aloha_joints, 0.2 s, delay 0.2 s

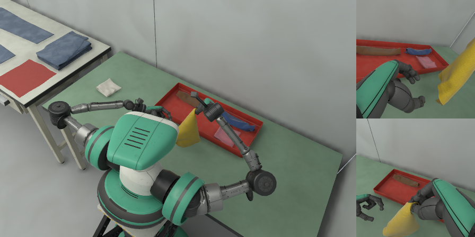R joints 102 45 -52 122 83 -85 82, 438 -20 345, -4 52 -85, 100 9 0, 0, tips 16 45 124, 24 52 126, 6 45 124, -10 43 56, -22 42 51. L joints 70 95 -68 134 123 -23 26, 421 147 163, -11 -82 -56, -99 14 0, 36, tips 15 -21 124, 24 -72 126, 6 -72 125, -10 -40 66, -21 -39 59. Torso joints 186. Base. Camera -324 -413 1274, 55 36 -76, 57 -82 3
[1.226, 1.664, -1.182, 2.345, 2.149, -0.408, 0.448, 0.38, 0.015, -0.021, 0.124, 0.024, -0.072, 0.126, 0.006, -0.072, 0.125, -0.010, -0.040, 0.066, -0.021, -0.039, 0.059, 1.786, 0.785, -0.901, 2.129, 1.445, -1.486, 1.430, 0.00, 0.016, 0.045, 0.124, 0.024, 0.052, 0.126, 0.006, 0.045, 0.124, -0.010, 0.043, 0.056, -0.022, 0.042, 0.051, 0.186, 0.000, 0.000, 0.000]

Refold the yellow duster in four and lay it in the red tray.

[1.142, 1.628, -1.229, 2.370, 2.012, -0.233, 0.578, 0.38, 0.015, -0.021, 0.124, 0.024, -0.072, 0.126, 0.006, -0.072, 0.125, -0.010, -0.040, 0.065, -0.021, -0.039, 0.060, 1.778, 0.789, -0.897, 2.129, 1.441, -1.473, 1.429, 0.00, 0.020, 0.081, 0.103, 0.017, 0.030, 0.115, 0.004, 0.029, 0.113, -0.011, 0.043, 0.056, -0.022, 0.042, 0.050, 0.186, 0.000, 0.000, 0.000]
